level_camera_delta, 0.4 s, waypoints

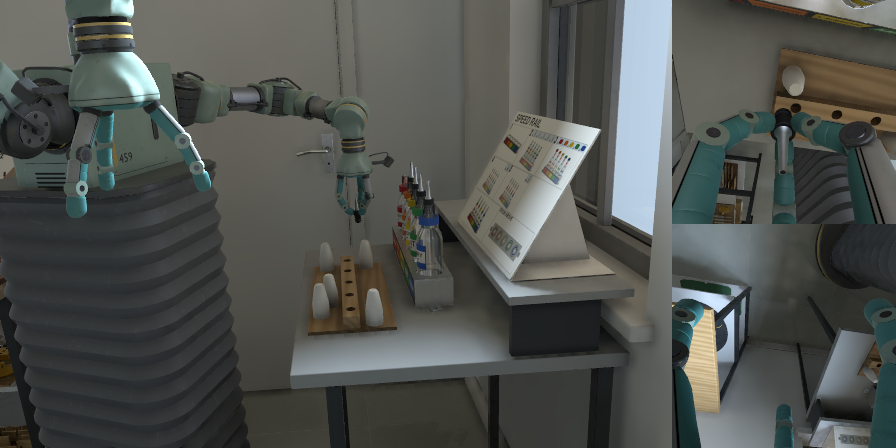R -247 116 641, 0 100 0, 34 0 94, 142, tips 0 -82 147, 71 41 147, -71 41 147. L 30 354 1415, 0 100 0, 65 0 -76, 17, tips 0 16 146, 15 -9 146, -15 -8 146. Base. Camera 516, -2 27 96, 100 7 0

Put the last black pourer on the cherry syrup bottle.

R501500500 L585419568500500500485t500490495i487507493m514508492 B500500500
